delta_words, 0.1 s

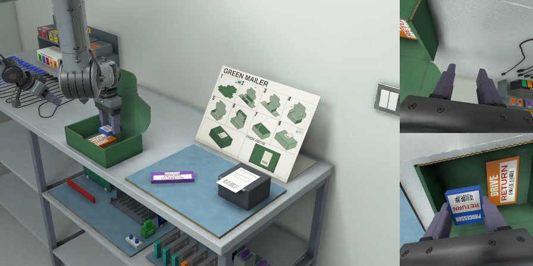R -311 745 1458, 0 100 0, -72 0 70, 54. L -549 708 1611, 48 73 49, -72 1 70, 40. Base. Camera 1701, 0 47 89, 100 -1 0

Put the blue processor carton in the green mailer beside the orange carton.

R right 1 down 28 close 2 L right 0 B500500500
